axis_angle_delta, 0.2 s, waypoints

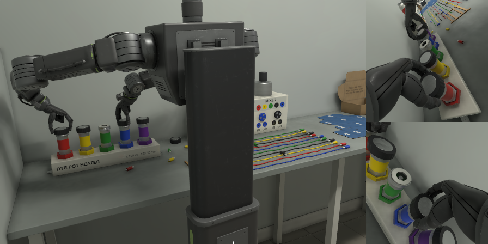R 488 147 181, 0 -1 -100, 95 30 -1, 57, tips 13 4 105, 20 75 106, 5 74 106, -9 36 47, -18 35 42. L 502 411 181, -1 0 -100, -21 98 0, 57, tips 12 -4 104, 19 -74 105, 6 -74 106, -9 -36 47, -19 -35 43. Base. Camera -825 452 528, 88 -40 -27, -43 -90 -4

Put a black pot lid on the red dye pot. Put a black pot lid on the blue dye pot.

right position: 0.0 0.0 0.2; rotation: 0.02 0.01 1.00 30.5; gripper: 6.2; thumb: 0.0 -0.1 0.0; index: 0.0 0.2 0.0; middle: 0.0 0.2 0.0; ring: 0.1 -0.1 0.1; little: 0.1 -0.1 0.1
left position: -0.1 -0.1 0.0; rotation: 0.00 0.00 1.00 31.0; gripper: 6.3; thumb: 0.1 0.2 0.0; index: 0.0 -0.2 0.0; middle: 0.0 -0.3 0.0; ring: 0.0 0.0 0.0; little: 0.0 0.0 0.0
base: 0.0 0.0 0.0
